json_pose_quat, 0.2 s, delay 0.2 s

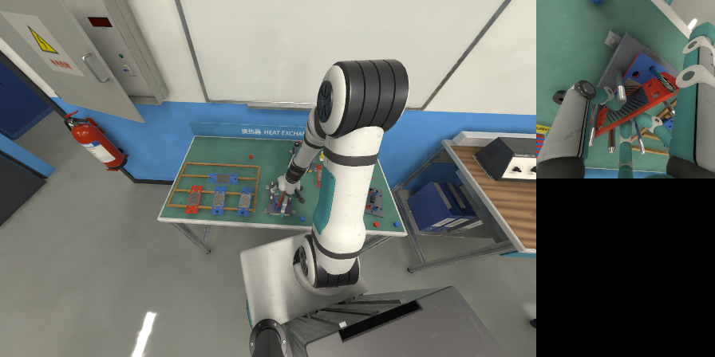R 422 -29 67, 11 14 -98, 65 73 18, 26, tips 0 -21 132, 111 -36 130, 13 17 133, -12 17 132, -112 -36 130. Base. Camera 11 167 828, 56 -16 -82, -27 -96 0
{"arm": {"position": [0.422, -0.029, 0.067], "rotation": [0.029, 0.355, 0.931, 0.085], "gripper": 0.026, "thumb": [0.000, -0.021, 0.132], "index": [0.111, -0.036, 0.130], "middle": [0.013, 0.017, 0.133], "ring": [-0.012, 0.017, 0.132], "little": [-0.112, -0.036, 0.130]}, "base": [0.000, 0.000, 0.000]}

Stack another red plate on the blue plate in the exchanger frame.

{"arm": {"gripper": 0.011, "thumb": [0.000, -0.012, 0.132], "index": [0.113, -0.036, 0.129], "middle": [0.008, 0.011, 0.133], "ring": [-0.008, 0.010, 0.132], "little": [-0.112, -0.037, 0.130]}}
